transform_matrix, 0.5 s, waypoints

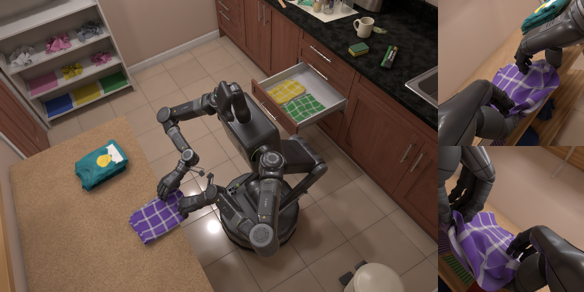R 497 -2 829, 56 22 -80, 74 30 60, 34, tips 15 24 124, 21 71 125, 4 73 125, -13 71 122, -27 73 110. L 444 112 842, 25 -12 -96, -87 40 -28, 0, tips 17 -44 122, 21 -59 126, 4 -55 124, -12 -52 122, -28 -53 109. Base. Camera 494 859 2229, -20 -57 -80, -88 46 -11
right matrix: -0.376 0.742 0.555 0.497 0.926 0.303 0.223 -0.002 -0.002 0.598 -0.801 0.829; gripper: 0.034; thumb: 0.015 0.024 0.124; index: 0.021 0.071 0.125; middle: 0.004 0.073 0.125; ring: -0.013 0.071 0.122; little: -0.027 0.073 0.110
left matrix: -0.419 -0.873 0.251 0.444 -0.908 0.402 -0.118 0.112 0.002 -0.277 -0.961 0.842; gripper: 0.000; thumb: 0.017 -0.044 0.122; index: 0.021 -0.059 0.126; middle: 0.004 -0.055 0.124; ring: -0.012 -0.052 0.122; little: -0.028 -0.053 0.109
base: 0.000 0.000 0.000

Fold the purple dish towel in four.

right matrix: -0.376 0.742 0.555 0.491 0.926 0.303 0.223 -0.002 -0.002 0.598 -0.801 0.829; gripper: 0.021; thumb: 0.016 0.032 0.123; index: 0.021 0.064 0.125; middle: 0.004 0.068 0.125; ring: -0.013 0.064 0.122; little: -0.027 0.066 0.110
left thumb: 0.018 -0.058 0.116; index: 0.020 -0.047 0.121; middle: 0.004 -0.051 0.122
